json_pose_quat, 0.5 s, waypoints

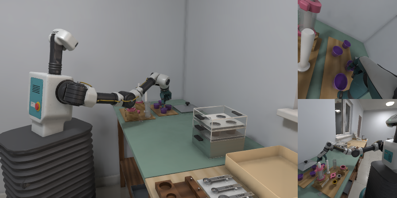R 761 -195 77, 0 -1 -100, 88 47 0, 46, tips 15 5 125, 15 88 126, 6 44 74, -10 40 66, -21 39 60. Base. Camera -504 -1128 521, 74 63 -25, 65 -76 -1
{"arm": {"position": [0.761, -0.195, 0.077], "rotation": [0.003, 0.515, 0.857, -0.002], "gripper": 0.046, "thumb": [0.015, 0.005, 0.125], "index": [0.015, 0.088, 0.126], "middle": [0.006, 0.044, 0.074], "ring": [-0.010, 0.040, 0.066], "little": [-0.021, 0.039, 0.060]}, "base": [0.000, 0.000, 0.000]}

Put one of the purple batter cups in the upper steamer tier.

{"arm": {"position": [0.762, -0.196, 0.046], "rotation": [0.000, 0.515, 0.857, 0.002], "gripper": 0.040, "thumb": [0.015, 0.007, 0.125], "index": [0.015, 0.084, 0.126], "middle": [0.006, 0.044, 0.075], "ring": [-0.010, 0.040, 0.067]}}
